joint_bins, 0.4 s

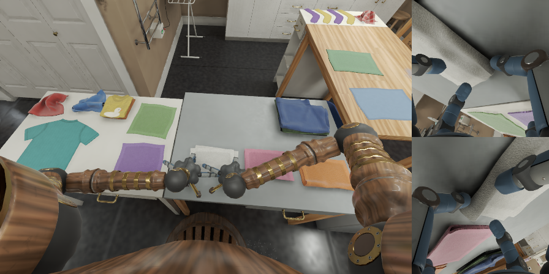R joints 35 66 -139 132 12 -95 127, 423 -102 834, 51 -9 -85, 84 -14 52, 50, tips 0 -34 179, 146 0 157, 0 35 179, -146 0 157. L joints 69 51 -142 134 -2 -83 77, 425 107 835, 51 -8 -86, -85 14 -52, 50, tips 0 35 179, 143 0 160, 0 -35 179, -145 0 158. Torso joints 443. Base. Head 5 58. Camera 103 7 1673, 52 5 -85, 9 -100 0

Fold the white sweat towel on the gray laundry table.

128 128 128 129 128 127 128 67 128 127 128 128 128 128 128 128 128 128 128 128 128 128 128 130 128 127 128 66 128 128 128 128 128 128 128 128 128 128 128 128 128 128 128 128 128 128
